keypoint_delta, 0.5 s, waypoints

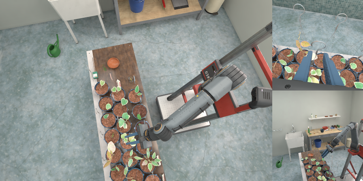R -58 1022 10, -69 71 -14, -21 -1 98, 29. Camera 1543, -1 95 31, 100 1 0

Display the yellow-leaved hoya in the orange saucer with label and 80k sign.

R467544490498499505500499496
